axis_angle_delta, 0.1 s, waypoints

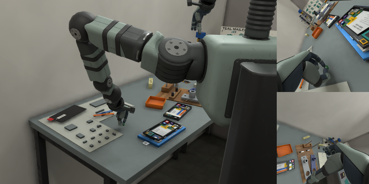R 562 12 402, 0 0 -100, 100 0 0, 81, tips 13 -10 103, 18 89 104, 3 90 105, -11 90 102. L 403 329 21, 0 1 -100, -92 39 0, 1, tips 15 -28 91, 16 -47 92, 6 -37 57, -9 -34 51. Base. Camera -673 388 618, 92 -10 -38, -9 -99 5

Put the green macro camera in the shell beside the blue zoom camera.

right position: 0.0 0.0 0.0; rotation: 0.73 -0.68 -0.02 0.1
left position: 0.4 -11.7 2.9; rotation: 0.37 -0.53 -0.76 17.8; gripper: 0.1; thumb: 0.0 -0.3 -0.1; index: 0.0 0.4 -0.2; middle: 0.0 -0.1 -0.1; ring: 0.0 0.0 0.0
base: -0.1 0.0 0.0
